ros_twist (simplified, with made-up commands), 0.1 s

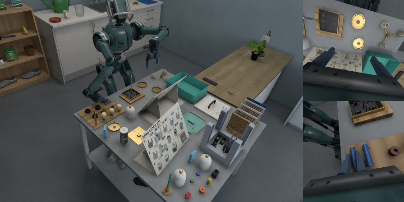R 329 -419 26, 0 72 -70, 100 0 -1, 17. L 477 -7 284, 0 0 -100, 0 100 0, 110. Base. Camera 1523 -1225 1193, -50 59 -63, 72 68 8

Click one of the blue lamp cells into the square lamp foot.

right_twist: {linear: {x: 0.003, y: 0.000, z: 0.039}, angular: {x: 0.00, y: 0.00, z: 0.00}}
right_gripper: {position: 0.000}
left_twist: {linear: {x: 0.000, y: 0.000, z: 0.000}, angular: {x: 0.00, y: 0.00, z: 0.00}}
left_gripper: {position: 0.110}
cmd_vel: {linear: {x: 0.000, y: 0.000}, angular: {z: 0.00}}
